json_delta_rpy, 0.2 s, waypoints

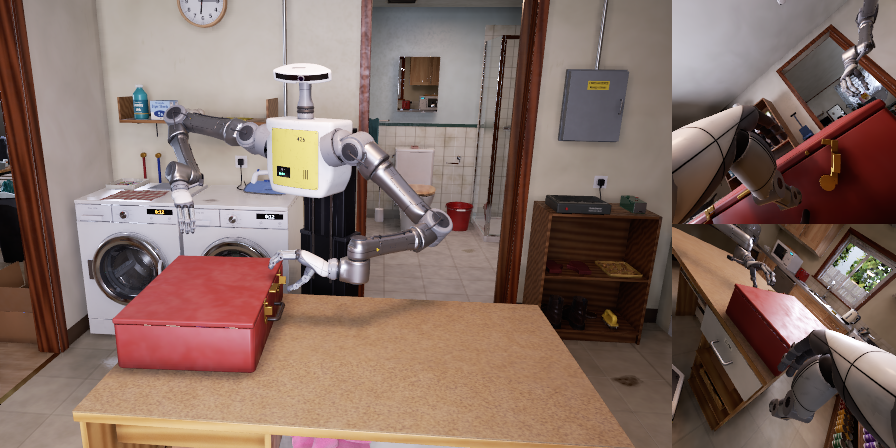R 394 -283 188, 7 11 -99, 57 81 14, 44, tips 14 21 134, 25 81 135, 6 81 135, -11 82 132. L 480 229 144, 42 -70 -58, -30 49 -82, 76, tips 11 -5 134, 25 -97 135, 6 -97 135, -12 -97 132. Base. Camera 1660 1205 729, -80 -53 -27, -55 83 1

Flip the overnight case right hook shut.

{"right": {"position": {"x": 0.5, "y": -0.4, "z": 0.3}, "rotation": {"roll": 0.2, "pitch": -0.3, "yaw": 0.3}, "thumb": {"thumb_x": -0.1, "thumb_y": 0.2, "thumb_z": 0.0}, "index": {"index_x": 0.0, "index_y": -0.1, "index_z": 0.0}, "ring": {"ring_x": 0.0, "ring_y": 0.2, "ring_z": 0.0}}, "left": {"position": {"x": -45.8, "y": -30.5, "z": -5.0}, "rotation": {"roll": 0.4, "pitch": 0.3, "yaw": -0.4}, "grip": 0.72, "thumb": {"thumb_x": 0.2, "thumb_y": 0.0, "thumb_z": 0.5}, "index": {"index_x": 0.0, "index_y": -0.2, "index_z": 0.0}, "middle": {"middle_x": 0.0, "middle_y": -0.2, "middle_z": 0.0}, "ring": {"ring_x": 0.0, "ring_y": -0.2, "ring_z": 0.0}}}
